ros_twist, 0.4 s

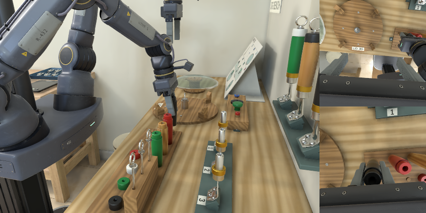R 460 133 95, 20 0 -98, 0 -100 0, 31. L 428 295 320, 0 0 -100, 0 -100 0, 110. Base. Camera 637 -640 421, -26 89 -37, 96 27 -3

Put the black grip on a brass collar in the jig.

right_twist: {linear: {x: 0.038, y: -0.069, z: 0.196}, angular: {x: 0.00, y: 0.00, z: 0.00}}
right_gripper: {position: 0.000}
left_twist: {linear: {x: 0.000, y: 0.000, z: 0.000}, angular: {x: 0.00, y: 0.00, z: 0.00}}
left_gripper: {position: 0.110}
cmd_vel: {linear: {x: 0.000, y: 0.000}, angular: {z: 0.000}}
